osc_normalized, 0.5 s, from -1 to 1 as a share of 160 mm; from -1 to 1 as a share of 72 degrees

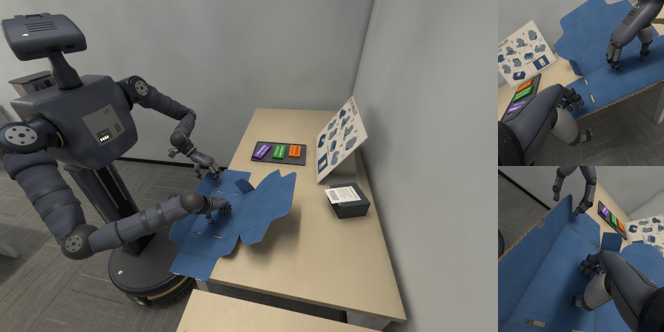R 527 -24 18, 7 0 -100, 5 100 1, 51, tips 14 14 125, 21 81 125, 4 80 125, -12 81 122, -28 83 109. L 403 146 45, 13 -16 -98, -98 -14 -11, 52, tips 15 -14 124, 21 -80 125, 4 -81 125, -12 -81 122, -27 -83 109. Base. Camera 879 -510 721, -29 73 -62, 94 33 -6

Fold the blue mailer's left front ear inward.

[0.000, 0.000, 0.000, 0.000, 0.000, 0.000, -0.08, 0.002, -0.007, -0.005, 0.000, -0.008, 0.000, 0.000, 0.000, 0.000, 0.000, 0.000, 0.000, 0.000, 0.000, 0.000, 0.009, 0.002, -0.004, 0.000, 0.000, 0.000, -0.08, 0.000, 0.000, 0.000, 0.000, 0.000, 0.000, 0.000, 0.000, 0.000, 0.000, 0.000, 0.000, 0.000, 0.000, 0.000, 0.000, 0.000, 0.000]
